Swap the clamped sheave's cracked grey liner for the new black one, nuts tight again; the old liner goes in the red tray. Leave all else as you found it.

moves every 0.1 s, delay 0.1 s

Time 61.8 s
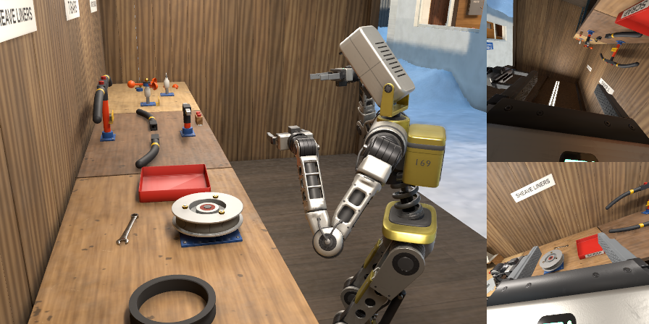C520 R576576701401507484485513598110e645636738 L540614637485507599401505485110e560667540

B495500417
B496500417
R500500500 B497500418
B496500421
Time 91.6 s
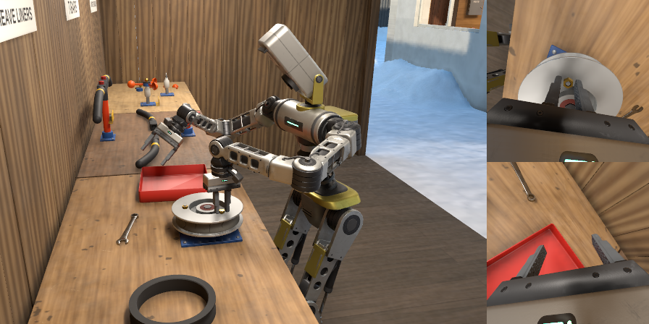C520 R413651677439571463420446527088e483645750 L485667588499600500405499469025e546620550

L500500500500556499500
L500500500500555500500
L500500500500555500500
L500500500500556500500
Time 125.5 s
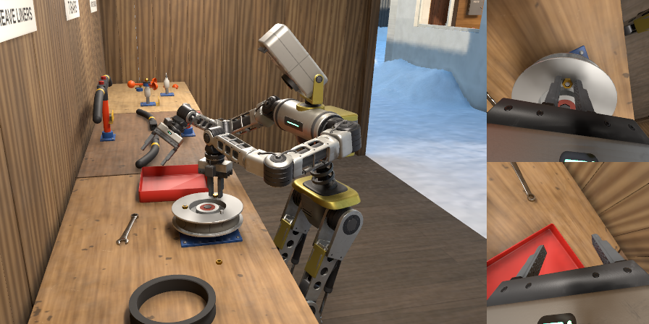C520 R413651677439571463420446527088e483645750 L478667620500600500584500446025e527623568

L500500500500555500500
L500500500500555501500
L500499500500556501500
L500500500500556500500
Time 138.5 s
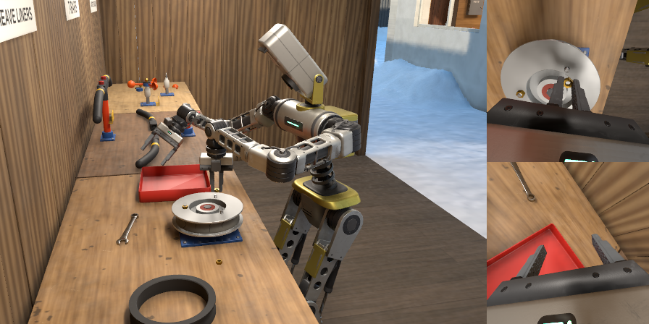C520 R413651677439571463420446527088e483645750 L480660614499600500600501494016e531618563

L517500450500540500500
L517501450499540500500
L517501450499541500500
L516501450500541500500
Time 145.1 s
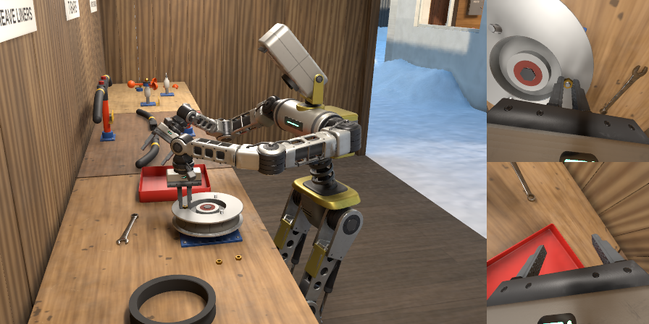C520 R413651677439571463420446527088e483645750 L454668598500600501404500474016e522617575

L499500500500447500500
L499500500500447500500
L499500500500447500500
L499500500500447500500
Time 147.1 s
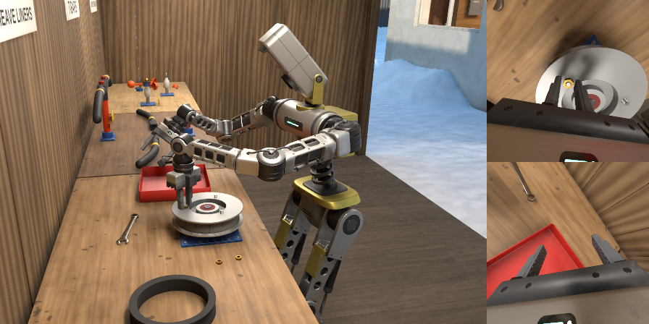C520 R413651677439571463420446527088e483645750 L454668598499600500563500577025e522622576

hold
hold
L500500500500517500500
L500500500500535500500
L500500500500547500500
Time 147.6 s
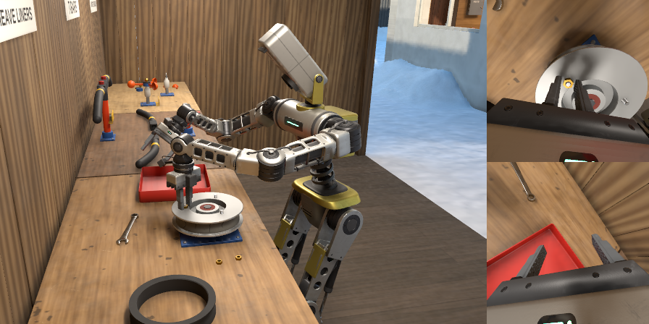C520 R413651677439571463420446527088e483645750 L454668598500600500570500571025e522622576

L500500500500553500500
L500500500500555500500
L500500500500555500500
L500500500500556501500
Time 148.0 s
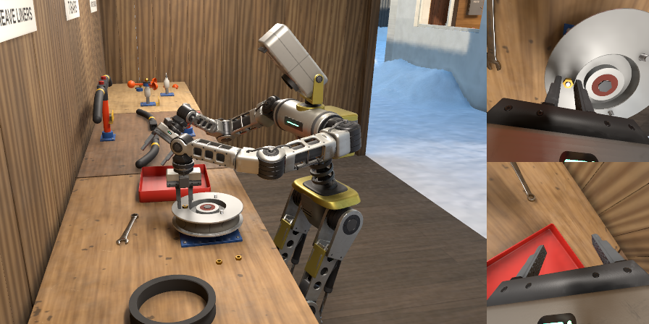C520 R413651677439571463420446527088e483645750 L454668598500600501600500503025e522620576

L500500500500556501500
L500500500500556500500
L500500500500556500500
L500500500500555501500
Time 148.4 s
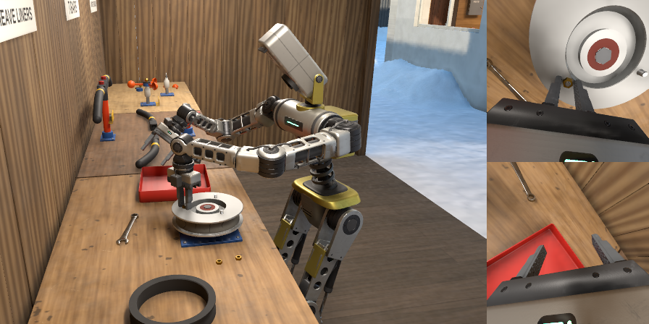C520 R413651677439571463420446527088e483645750 L454668598500600501569500428025e522619575

L500500500500555501500
L500500500500556500500
L499500500500556500500
L499500500500556501500
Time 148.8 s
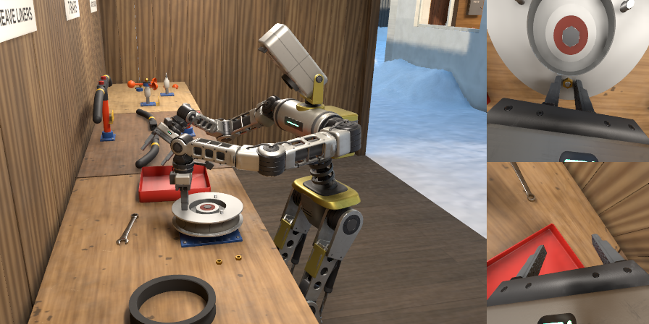C520 R413651677439571463420446527088e483645750 L454668598500600501493501400025e522617575

L500500500500556501500
L501500500500555500500
L500500500500555500500
L500500500500556501500
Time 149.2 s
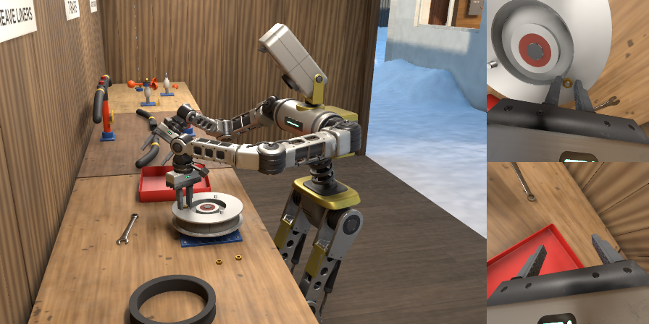C520 R413651677439571463420446527088e483645750 L454668598500600501421500439025e522616575

L500500500500556501500
L500500500500555500500
L500500500500555500500
L500500500500556500500
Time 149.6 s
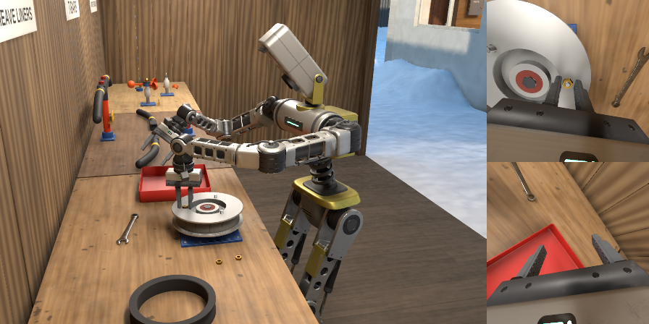C520 R413651677439571463420446527088e483645750 L454668598500600501402500517025e522615575

L500500499499555501500
L500500500500550501500
L500500500500542500500
L500500500500525500500
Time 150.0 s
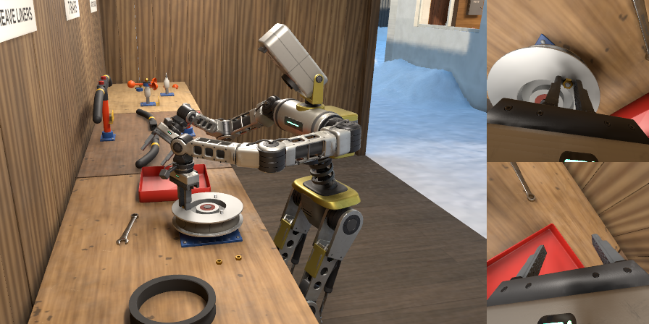C520 R413651677439571463420446527088e483645750 L454668598499600501444499583025e522615574

hold
hold
L500500500500500500483
hold
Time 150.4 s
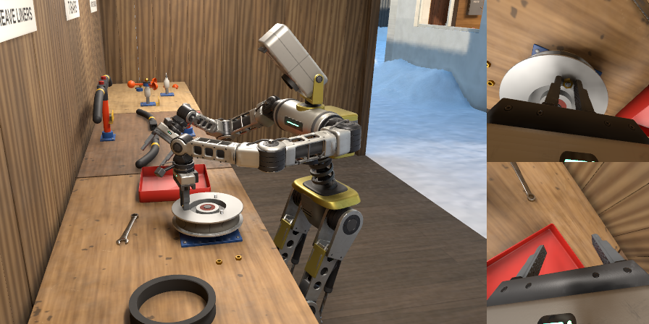C520 R413651677439571463420446527088e483645750 L454668598500600501464499593025e522614574

hold
hold
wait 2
L500500500500482500500e499505501
L500500500500464500500
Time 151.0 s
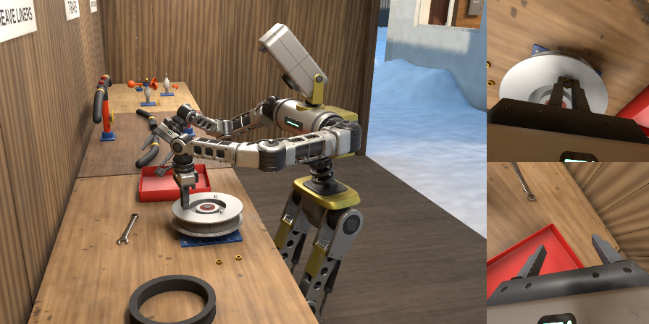C520 R413651677439571463420446527088e483645750 L454668598500600501464499593016e522614574

L500500500500453499500
L500500500500448499500
L500500500500445500500
L500500500500444500500
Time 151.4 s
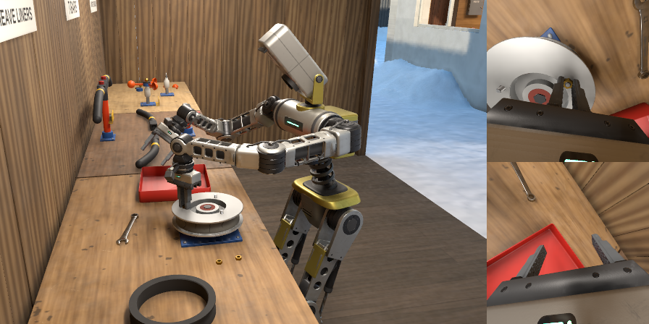C520 R413651677439571463420446527088e483645750 L454668598500600501415500552016e522616575

L500500500500444500500
L499500500500444500500
L499500500500445499500
L499500500501445499500
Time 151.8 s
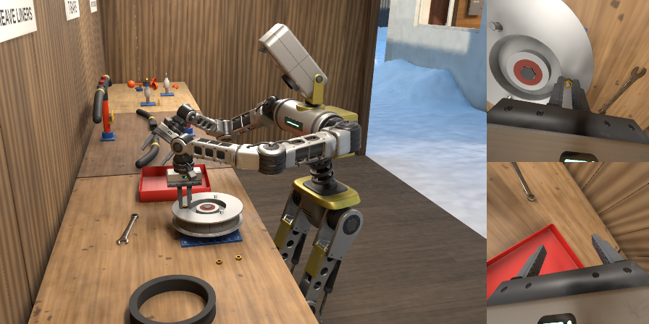C520 R413651677439571463420446527088e483645750 L454668598500600500404500471016e522617575

L499500500500444500500
L499500500500444500500
L499500500500444500500
L499500500500444500500
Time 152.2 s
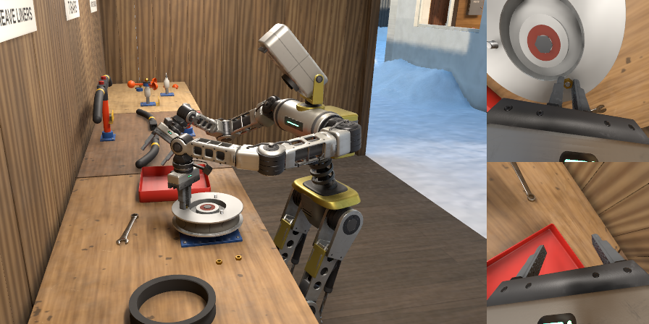C520 R413651677439571463420446527088e483645750 L454668598500600501457501410016e522617575

L499500500500444500500
L499500500500445500500
L499500500500445500500
L499500499500444500500
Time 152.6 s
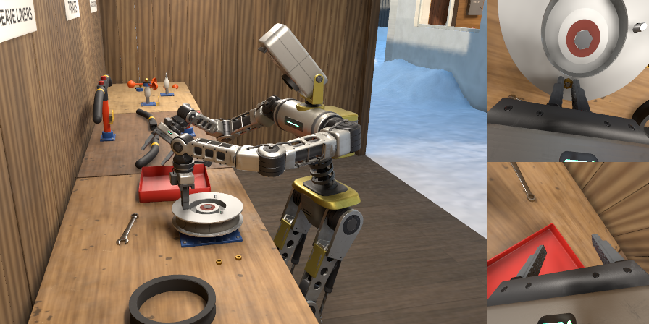C520 R413651677439571463420446527088e483645750 L454668598500600500538500408016e522618575

L499500499500444500500e499505502
L499500499501444500500
L499500499501444500500
L499500499500444499500
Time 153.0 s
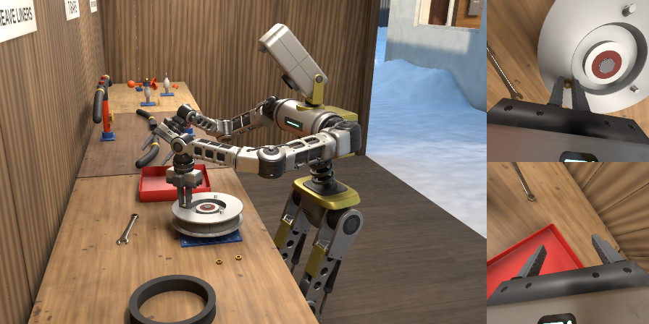C520 R413651677439571463420446527088e483645750 L454668598500600500594501467016e522620575

L499500499500444499500
L499500499500445500500
L500500499500450500500
L500500499500458500510
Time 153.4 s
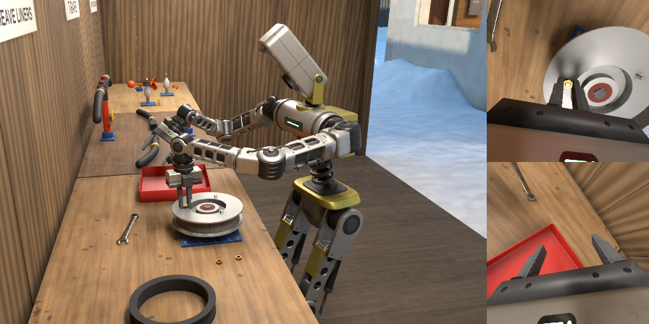C520 R413651677439571463420446527088e483645750 L454668598500600501588500547016e522621576

L500500499500475500509
hold
hold
hold
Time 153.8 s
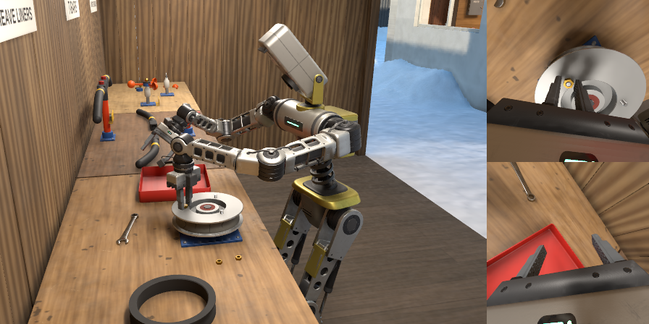C520 R413651677439571463420446527088e483645750 L454668598499600500562500578025e522622576

hold
L500500500500518500500
L500500500500536500500
L500500500500547500500
L500499500500552500500
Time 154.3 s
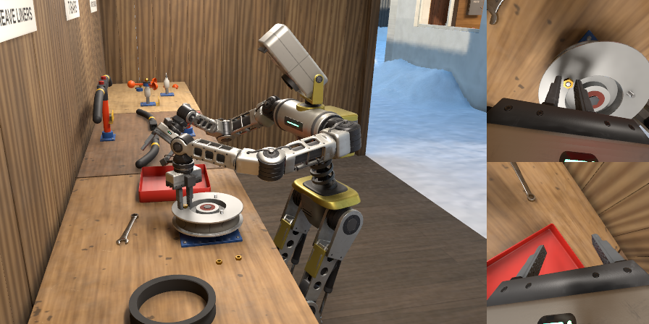C520 R413651677439571463420446527088e483645750 L454668598500600501581500559025e522621576

L500500500500555500500
L500500500500556501500
L500500500500556501500
L500500500500555500500
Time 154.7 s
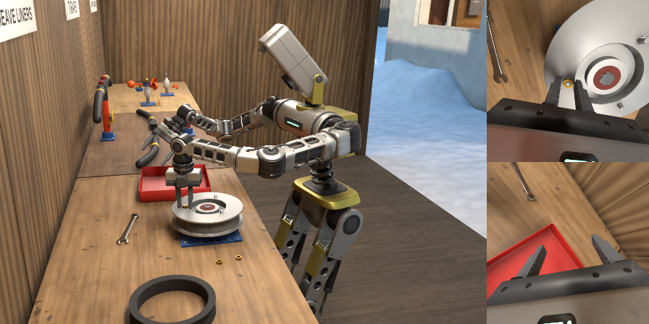C520 R413651677439571463420446527088e483645750 L454668598500600501598500482025e522619575

L500500500500555500500
L500500501500556501500
L500500500500556501500
L500500500500556500500
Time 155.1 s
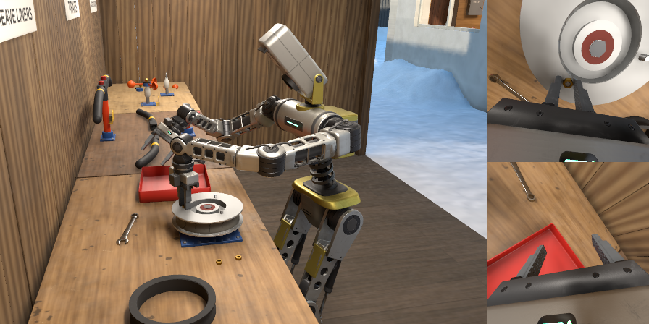C520 R413651677439571463420446527088e483645750 L454668598500600501553501415025e522618575

L500500500500555500500
L499499500500555501500
L499499500500556501500
L500500500500556501500
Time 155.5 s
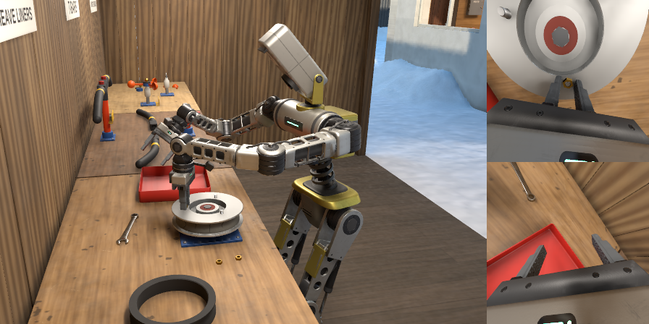C520 R413651677439571463420446527088e483645750 L454668598500600501472501404025e522617575

L501500500500556500500
L500500499499556500500
L500500500500555500500
L500500500500555500500
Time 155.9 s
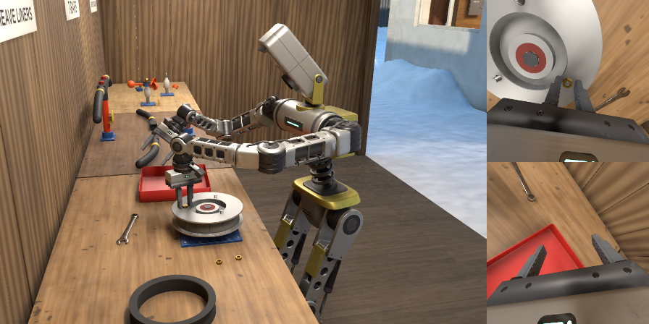C520 R413651677439571463420446527088e483645750 L454667598500600500410500457025e522616575

L500500500500556501500
L500500500500556501500
L500500500500556500500
L500500500500555500500
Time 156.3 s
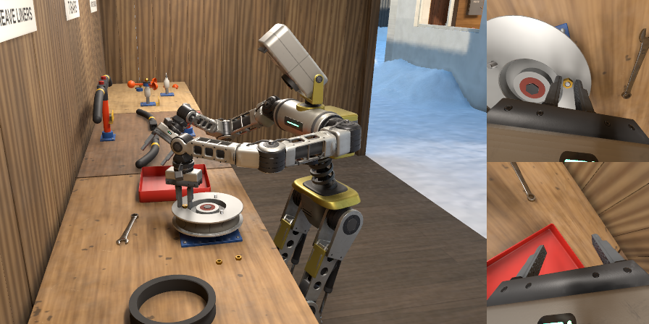C520 R413651677439571463420446527088e483645750 L454668598499600501407499538025e522615574

L500500500500550500500
L500500500500541500500
L500500500500524500500
L500500500500509500500
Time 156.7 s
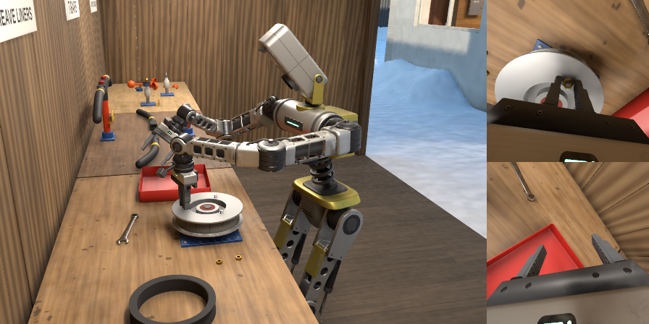C520 R413651677439571463420446527088e483645750 L454667598500600501457499590025e522614575

hold
L500500500500500500483
hold
hold
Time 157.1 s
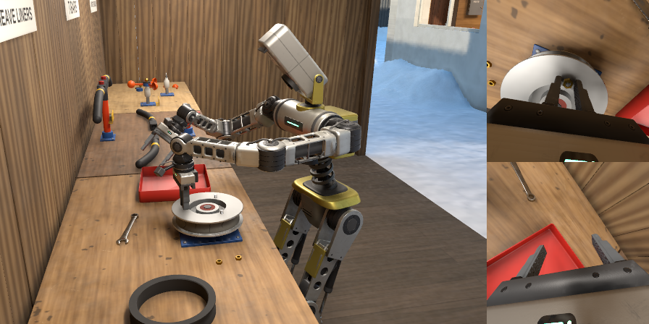C520 R413651677439571463420446527088e483645750 L454667598500600501464499593020e522614575

hold
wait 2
L500500500500482500500
L500500500500464500500e501506500
L500500500500455500500
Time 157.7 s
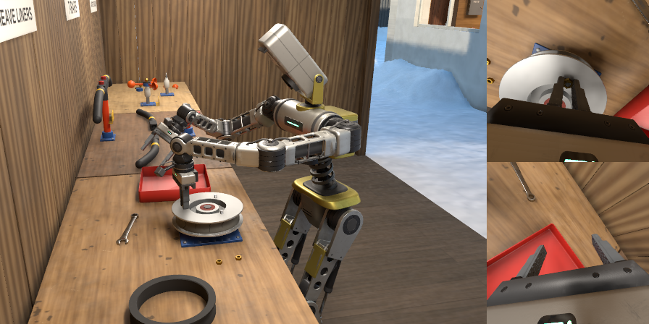C520 R413651677439571463420446527088e483645750 L454667598500600501455499589016e522614575

L500500500500451500500
L500500500500449500500
L500500500500449500500
L500500500500449500500
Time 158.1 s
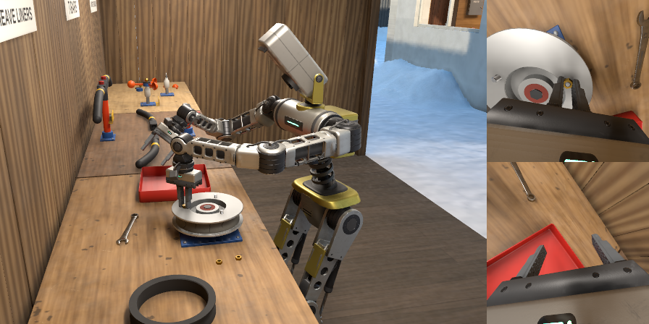C520 R413651677439571463420446527088e484644750 L454667598500600500407499537016e522616575

L500500500501449499500
L499500500501449500500
L499500500500449500500
L499500500500449500500
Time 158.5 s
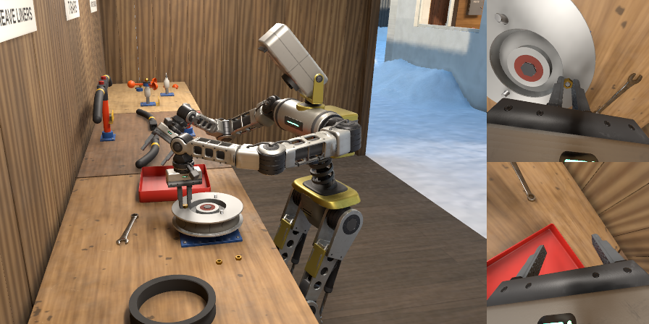C520 R413651677439571463420446527088e484644750 L454667598500600501407500462016e522617575

L499500500500449500500
L499500500500449500500
L499500500500449500500
L499500500500449500500
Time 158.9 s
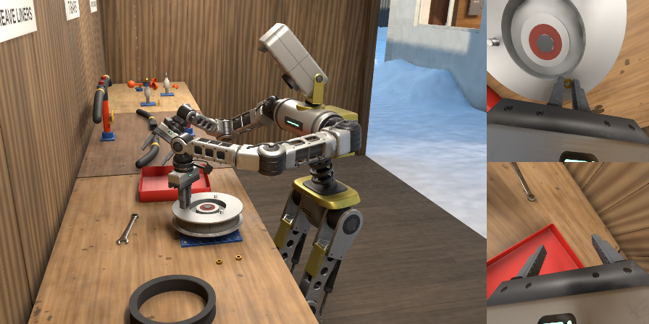C520 R413651677439571463420446527088e484644750 L454667598500600500459500409016e522617575

L499500500500449500500
L499500500500449500500
L499500500500449499500
L499500499501449499500
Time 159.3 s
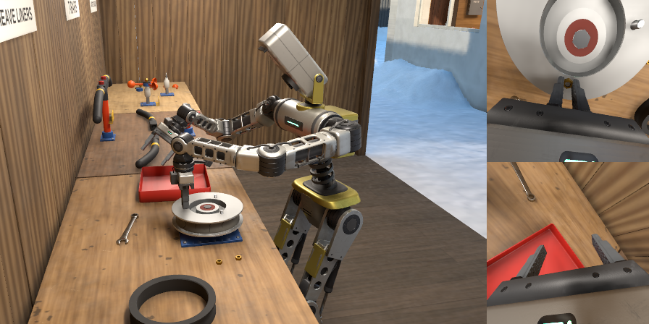C520 R413651677439571463420446527088e484644750 L454667598499600500534500406016e522618575

L499500499500449500500
L499500499500448500500
L499500499500448500500
L499500499500449500500
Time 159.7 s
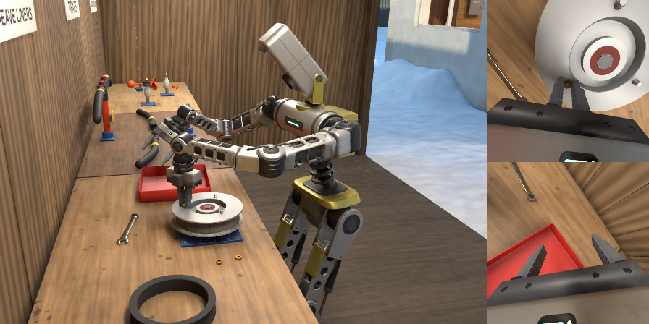C520 R413651677439571463420446527088e484644750 L454667599500600501590500456016e522619575

L499500499500449500500
L499500499500449499500
L500500499500450499500
L500500499500453500500e500506501
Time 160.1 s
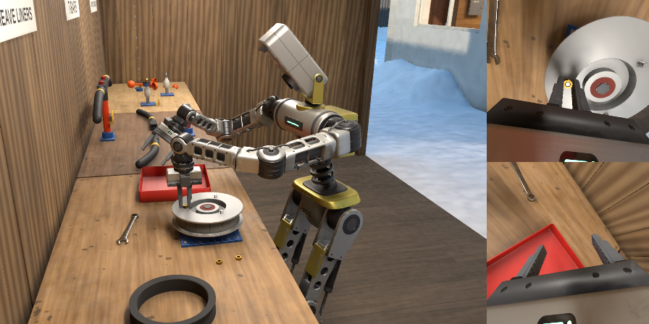C520 R413651677439571463420446527088e484644750 L454667599500600501595500531016e522620576

L500500499500459500510
L500500499500475499509
hold
L500500501500499500500
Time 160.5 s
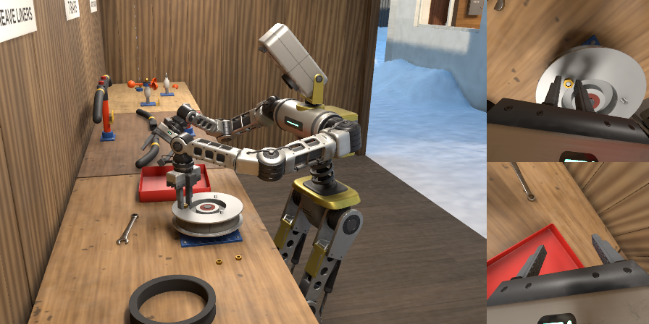C520 R413651677439571463420446527088e483644750 L454667598500600500563500578025e522622576

hold
hold
L500500500500518500500
L500500500500536500500
